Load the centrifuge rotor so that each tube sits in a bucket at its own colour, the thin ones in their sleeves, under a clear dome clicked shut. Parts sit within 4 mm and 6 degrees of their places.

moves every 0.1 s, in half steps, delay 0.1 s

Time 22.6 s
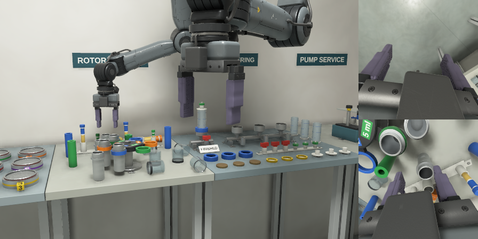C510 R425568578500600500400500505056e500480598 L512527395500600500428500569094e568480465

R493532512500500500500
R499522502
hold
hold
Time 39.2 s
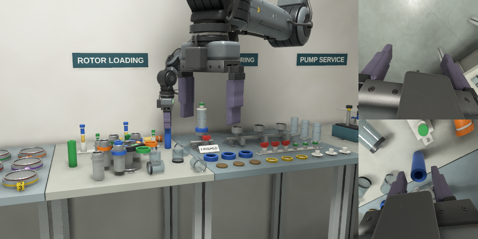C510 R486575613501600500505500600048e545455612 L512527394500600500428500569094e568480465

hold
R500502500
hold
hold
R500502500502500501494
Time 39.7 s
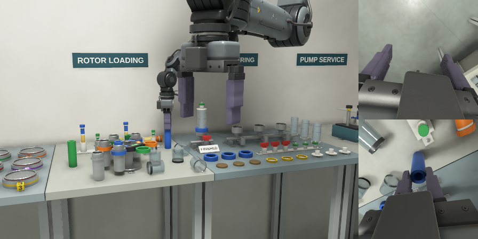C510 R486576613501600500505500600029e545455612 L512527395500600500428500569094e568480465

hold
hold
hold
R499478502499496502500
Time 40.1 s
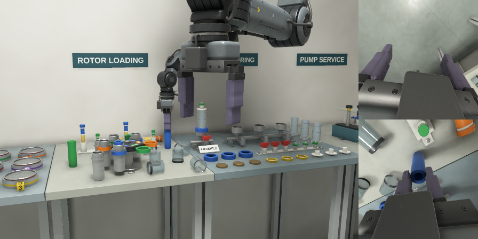C510 R486576613500600500505500600029e545455612 L512527395500600500428500569094e568480465

R497454501499490502500
R494428500500480500500
R483412495498470499500
R466408493498466499500
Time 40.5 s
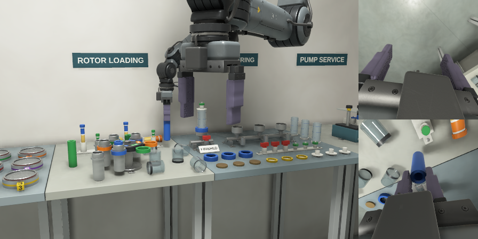C510 R484561613500600500490500599029e549448617 L513527394500600500428500569094e568480465

R451412487500464500500e487494523
R438424477500462500500e472524506
R429440467501464498500e448544507
R422454458501466498500e422542527
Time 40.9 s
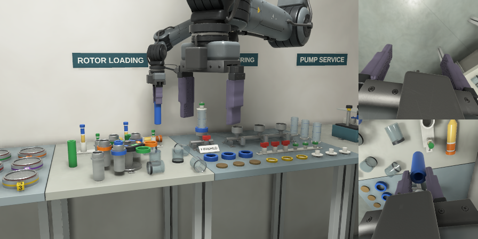C510 R471544608500600500463500593029e542451620 L513527394500600500428500569094e568480465

R425470451500466500500e407530543
R444486452500472500500e419522534
R464494455500480500500e435512528
R474498451498482499500e433500533
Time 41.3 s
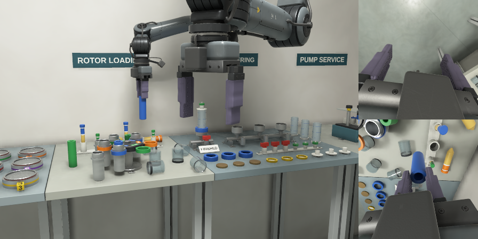C510 R458540598500600501444499583029e525456628 L512527394500600500428500569094e568480465

R476500443498478499500e420494539
R479504423500472500500e399494537
R489506405500468500500e381498528
R500508403498466499500e389508507
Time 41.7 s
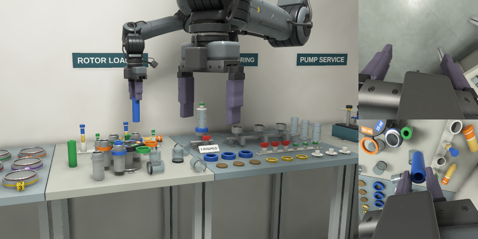C510 R454540581500600501428499569029e503455636 L512527395500600500428500569094e568480465

R510512411498468499500e404514492
R513520436500476500500e439514484
R508522464500484500500
R506514485
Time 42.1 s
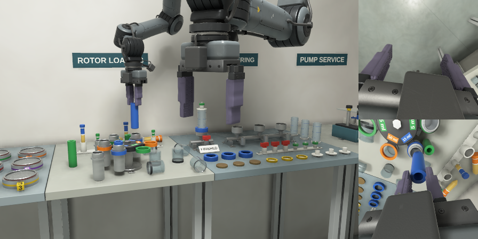C510 R456544567500600501416499554029e489458633 L512527394500600500428500569094e568480465

hold
hold
hold
R499512502499500497500
R499522502
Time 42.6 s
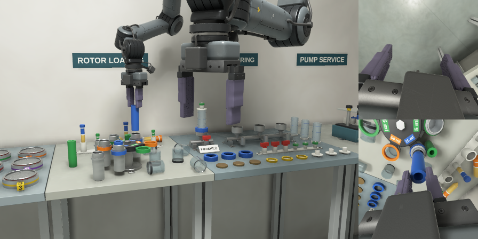C510 R456545566500600500416500554029e489459633 L512527395500600500428500569094e568480465

R499528502
R499532502
R500542500
R500554500
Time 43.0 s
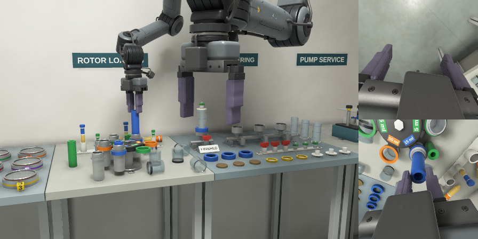C510 R456552567501600500416501554029e490459632 L512527395500600500428500569094e568480465

R500562500
R500562500
R500554500
R500540500499500502514
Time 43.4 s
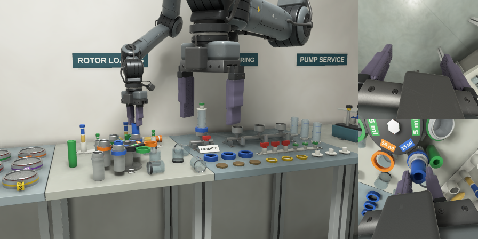C510 R456566567501600500416501554029e489462629 L512527395500600500428500569094e568480465

R500524500
R500510500500500500500
hold
hold
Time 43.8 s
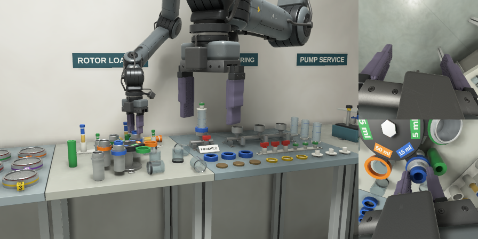C510 R456571567501600500416501554043e488463628 L512527395500600500428500569094e568480465

hold
hold
hold
R497480501500498500500
R490460498500492500505
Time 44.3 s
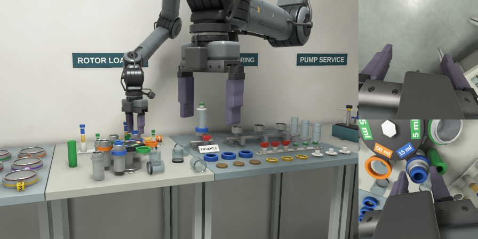C510 R456570567501600500416501554043e488462629 L512527395500600500428500569094e568480465

R463462490500482500500
R435474478500472500500
R416486473500466500500
R410496472500464500500
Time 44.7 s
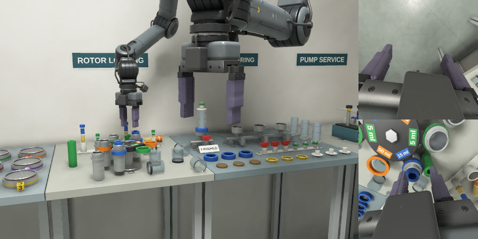C510 R446563564500600500408500539047e479463625 L512527395500600500428500569094e568480465

R411500471500464500500
R411500471500464500500
R408498472500464500500
R410498472500464500500
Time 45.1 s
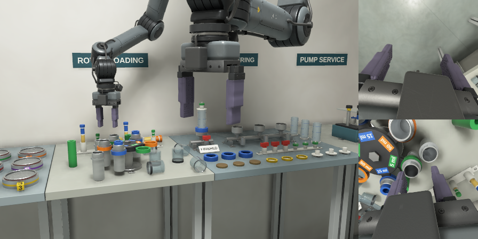C510 R426563557500600500401500512048e462465615 L512527395500600500428500569094e568480465

R411500471500466500500
R412504471502466501500
R417516475502466501500
R431530479500468500500
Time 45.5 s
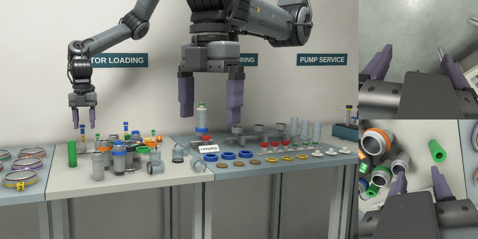C510 R406563551500600500401500484048e449464602 L512527395500600500428500569094e568480465

R460538486499478502500
R486536497499488502500
R501524503
hold
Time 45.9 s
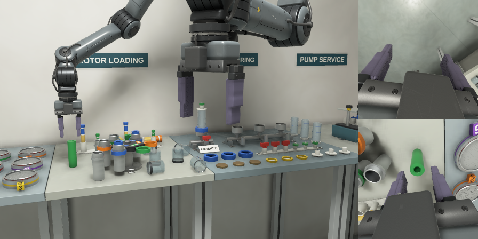C510 R398571549500600500405500470048e445464595 L513527395500600500428500569094e568480465

hold
hold
R500500500
hold
R501508498
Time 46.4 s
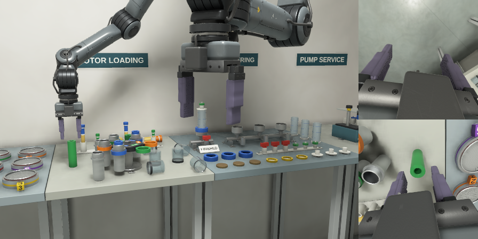C510 R398571549500600500405500470048e445465595 L512527395500600500428500569094e568480465

R503522497
R503524497500500500476
R503516499
R500508500
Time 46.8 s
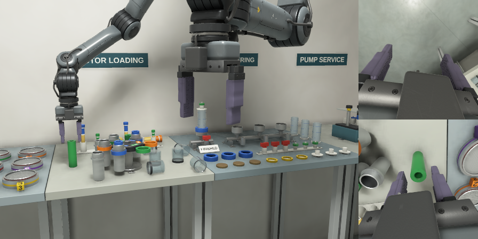C510 R399575549500600500405500470048e446466592 L512527394500600500428500569094e568480465

hold
hold
hold
hold
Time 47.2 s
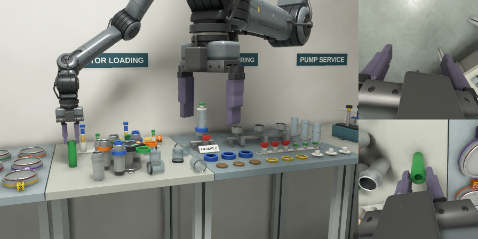C510 R399576549500600500405500470029e446466592 L512527395500600500428500569094e568480465

R500498500500500500493
R500498500500500500504
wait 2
R500478500500498500500
R502450501
R504424501500496500500
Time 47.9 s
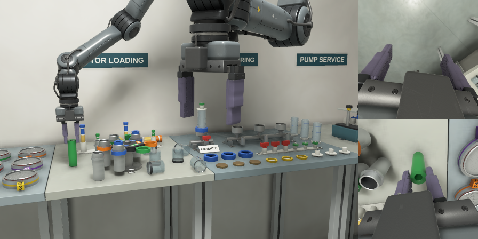C510 R399572548500600500405500469029e446464596 L513527394500600500428500569094e568480465

R509408504500492500500
R519402506501492498500
R532404511501492498500
R549416517500492500500e494460558
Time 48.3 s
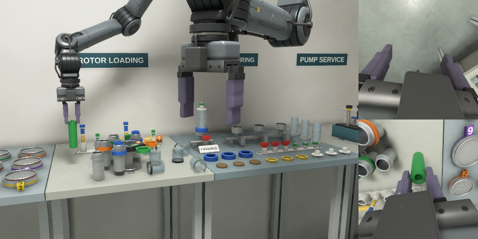C510 R402552549499600500406499465029e445458607 L512527395500600500428500569094e568480465

R565434522501492498500e484442562
R565462520499494497500e482442551
R558484517499494497500e489454539
R555498518e500472528
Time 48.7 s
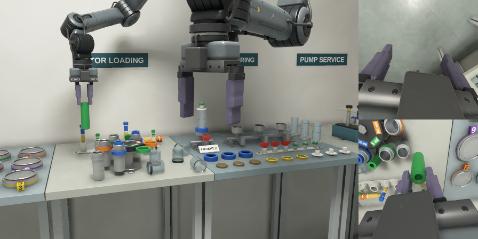C510 R415540554499600500409499460029e442447619 L512527395500600500428500569094e568480465

R557502519501496498500
R571508522500494500500
R577512522500494500500
R559522519500494500500
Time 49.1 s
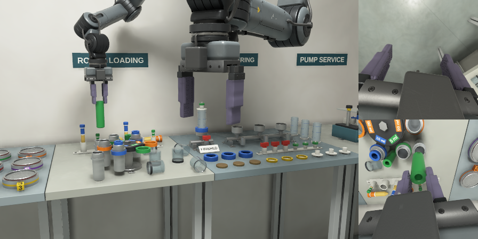C510 R430541558500600500410500456029e446443626 L512527395500600500428500569094e568480465

R532526511
R513516505
hold
R498500499
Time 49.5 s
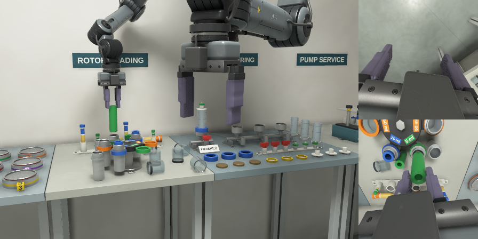C510 R436545560500600500411500454029e448444627 L513527395500600500428500569094e568480465

hold
R500502500
R499510502
R499522502499500497500
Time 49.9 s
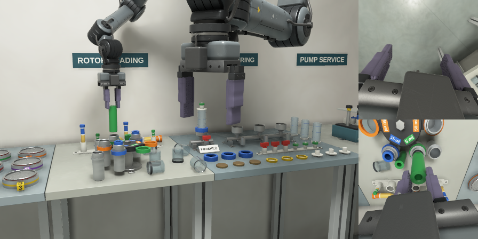C510 R436545560500600500411500454029e448444627 L512527395500600500428500569094e568480465

R500528500
R500532500500500500500
R497544501
R500556500
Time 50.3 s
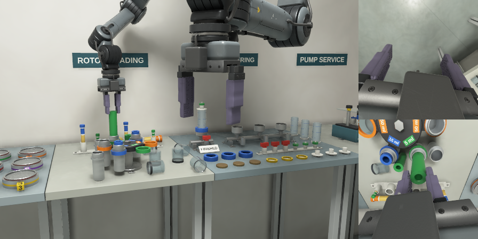C510 R436552560501600500411501454029e450448625 L512527395500600500428500569094e568480465

R500562500
R500562500
R500554500
R500542500500500500514
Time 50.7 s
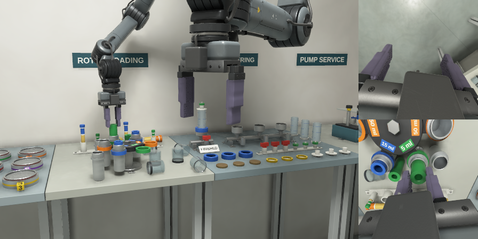C510 R436566560501600500411501454029e454455621 L512527395500600500428500569094e568480465

R500524500
R500510500
hold
hold
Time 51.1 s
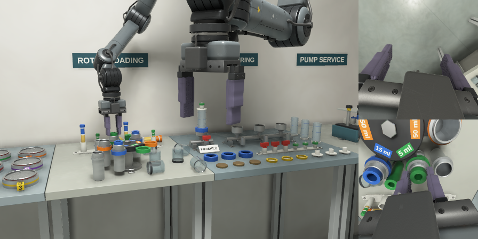C510 R436571560501600500411501454043e455457620 L512527395500600500428500569094e568480465

hold
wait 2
R499480502
R495462507500500500491
R479462530
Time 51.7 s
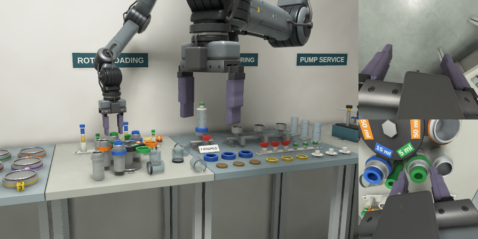C510 R436568560501600500411501454043e454455622 L513527394500600500428500569094e568480465

R465474555
R452484571
R446494580
R445498584499500502500
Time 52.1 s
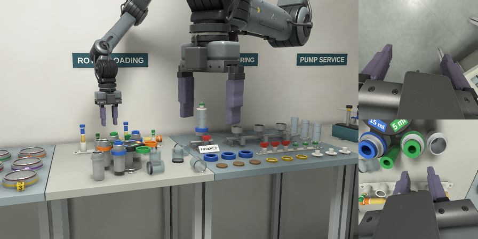C510 R427563573501600500411501454034e449444628 L512527395500600500428500569094e568480465

R445502584
R446506582
R447514578
R457536565
